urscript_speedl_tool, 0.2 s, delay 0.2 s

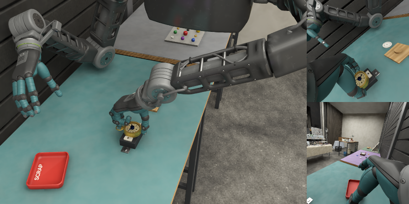R -271 494 614, 41 84 -35, -22 -28 -93, 96, tips 15 -12 123, 21 106 124, 4 106 125, -13 107 122. L -62 611 644, 0 100 0, 88 0 -47, 61, tips 15 -9 125, 23 -84 125, 6 -85 125, -10 -40 66. Base. Camera 660, 0 63 78, 100 0 0

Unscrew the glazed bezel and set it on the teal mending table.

speedl(in_tool([0.000, 0.000, 0.000, 0.00, 0.00, 0.00]), a=5) # right
rq_move(0) # right
set_thumb([0.000, 0.000, 0.000]) # right
set_index([0.000, 0.000, 0.000]) # right
set_middle([0.000, 0.000, 0.000]) # right
set_ring([0.000, 0.000, 0.000]) # right
speedl(in_tool([0.002, 0.003, 0.007, -0.02, 0.00, 1.56]), a=5) # left
rq_move(92) # left
set_thumb([0.000, 0.000, 0.000]) # left
set_index([0.000, 0.000, 0.000]) # left
set_middle([0.000, 0.000, 0.000]) # left
set_ring([0.000, 0.000, 0.000]) # left
set_base([0.000, 0.000, 0.00])
